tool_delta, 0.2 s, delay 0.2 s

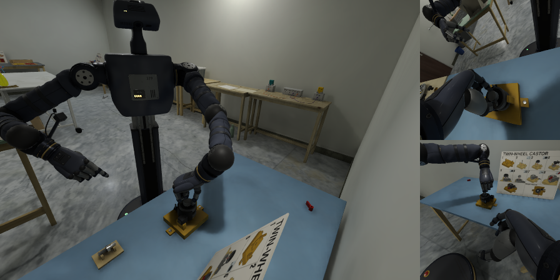R -371 403 544, 35 79 50, 82 0 -58, 45, tips 15 5 124, 15 88 125, 6 43 74, -10 40 66, -21 39 59. L -55 464 478, 0 100 0, 98 0 -20, 13, tips 15 -27 125, 15 -66 126, 7 -45 63, -10 -42 56, -22 -41 51. Base. Camera 549, 2 44 90, 100 -5 0

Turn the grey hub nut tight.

R501500500500500500500t500500500i500500500m500501499r500500500l501500500 L501499501500500419505t500504500i500497499m500500502r500500500l501500501 B500500500
